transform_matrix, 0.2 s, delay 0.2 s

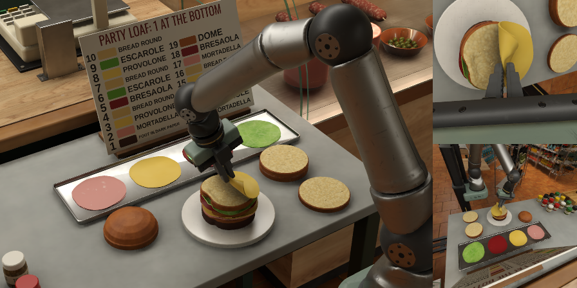R 151 -425 122, -34 0 -94, -94 0 34, 5. Camera 820 605 1070, -43 -69 -58, -84 53 -1
matrix: -0.003 -0.940 -0.342 0.151 -1.000 0.003 0.000 -0.425 0.001 0.342 -0.940 0.122; gripper: 0.005

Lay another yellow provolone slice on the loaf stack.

matrix: -0.003 -0.940 -0.342 0.168 -1.000 0.003 0.000 -0.425 0.001 0.342 -0.940 0.113; gripper: 0.036
